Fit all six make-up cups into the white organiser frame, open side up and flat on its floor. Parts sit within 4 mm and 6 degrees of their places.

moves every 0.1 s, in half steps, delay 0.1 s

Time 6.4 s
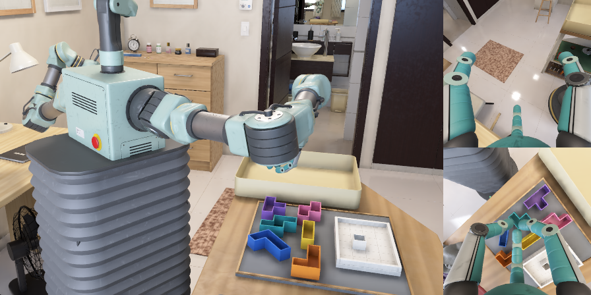C520 R540611521474594523596524512006t500486645i508504644m492504644e524564447 L390594703579556525550465421142t500582647i571459647m429459647e329616647

R536540405479522485500
R535542408481522486500
R534546409481520486500
R533548412484520487500
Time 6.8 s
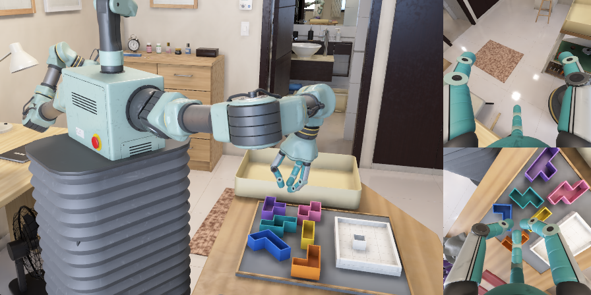C520 R547618504484598513599516496015t500484646i513507647m487507647e513553441 L390594703579556525550465421142t500582647i571459647m429459647e329616647

R531552415484518487500
R532556417486518485500
R529560419486518485500
R529564424487516487500
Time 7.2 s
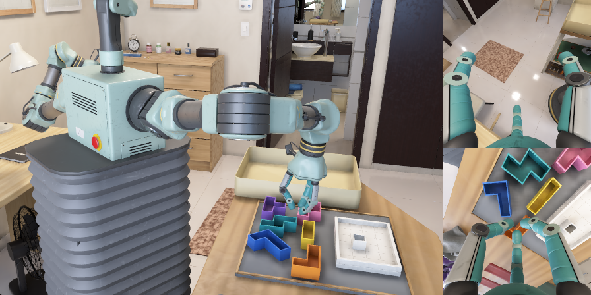C520 R552628491493600506599508485015t500484646i514507647m486507647e509550439 L390594703579556525550465421142t500582647i571459647m429459647e329616647

R525562431490514488500
R523560440491512489500
R515546454493510493500
R510532467
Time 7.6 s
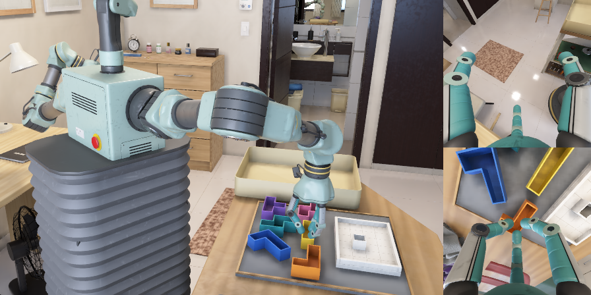C520 R556637481498600501598502478015t500484646i514507647m486507647e508550438 L390594703579556525550465421142t500582647i571459647m429459647e329616647

R505518482498504497500
hold
hold
hold
